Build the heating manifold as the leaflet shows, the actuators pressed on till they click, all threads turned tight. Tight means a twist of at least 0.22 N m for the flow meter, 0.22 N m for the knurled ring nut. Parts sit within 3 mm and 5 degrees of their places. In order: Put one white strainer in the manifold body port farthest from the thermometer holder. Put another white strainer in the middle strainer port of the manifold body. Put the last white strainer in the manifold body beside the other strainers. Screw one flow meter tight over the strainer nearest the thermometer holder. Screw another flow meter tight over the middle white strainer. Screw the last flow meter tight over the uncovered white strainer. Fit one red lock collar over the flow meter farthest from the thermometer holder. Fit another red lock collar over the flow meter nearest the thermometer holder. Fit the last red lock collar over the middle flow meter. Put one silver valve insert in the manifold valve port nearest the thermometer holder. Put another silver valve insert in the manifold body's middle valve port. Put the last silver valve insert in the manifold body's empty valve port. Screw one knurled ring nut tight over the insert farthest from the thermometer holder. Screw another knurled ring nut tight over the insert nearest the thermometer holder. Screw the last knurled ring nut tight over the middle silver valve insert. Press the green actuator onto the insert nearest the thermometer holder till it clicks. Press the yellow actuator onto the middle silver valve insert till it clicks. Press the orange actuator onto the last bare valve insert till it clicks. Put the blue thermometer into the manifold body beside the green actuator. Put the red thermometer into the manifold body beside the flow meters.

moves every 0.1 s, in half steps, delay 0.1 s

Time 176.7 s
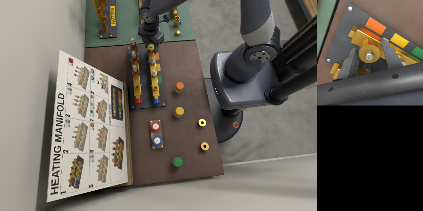C572 R494682383500600500591500459044e546559370

R502498502500392500500
R502498500500394500500
R502498500498390500500
R500498500498390500500
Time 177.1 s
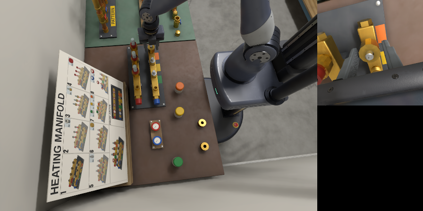C572 R494682383500600500593500537044e546559370

R500500500498390500500
R502500500500392500500
R502498500500390500500
R502498500498392500500
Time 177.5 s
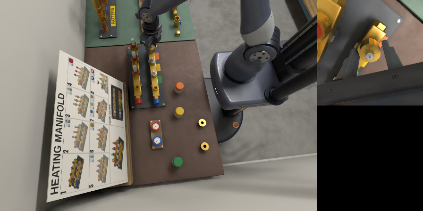C572 R494682383500600500536500593044e546559369

R500498500498392500500
R500500502498392500500
R502500500500390500500
R502498500500392500500
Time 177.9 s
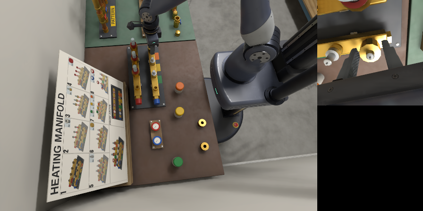C572 R494682384500600500457500590044e546559370

R502498500500392500500
R500498502498390500500
R500498500498392500500
R502498500500410500500
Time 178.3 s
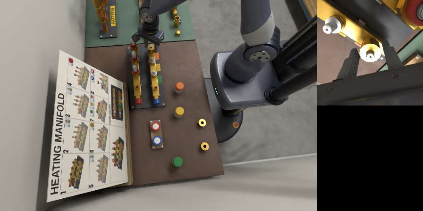C572 R493682384500600500405500533044e546559370

R502500500500428500482
R502500500500458500500
hold
hold
